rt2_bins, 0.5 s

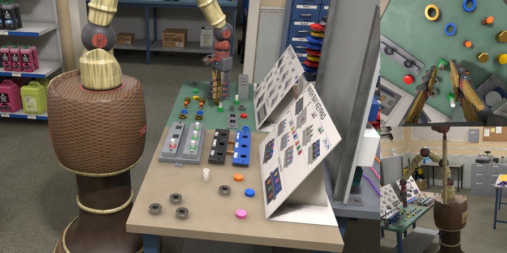R 468 257 898, 0 0 -100, -76 65 0, 30. Base. Camera 736 -1305 1498, -22 87 -43, 97 26 2

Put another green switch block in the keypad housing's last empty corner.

0 135 129 101 127 129 128 254 128 128 128
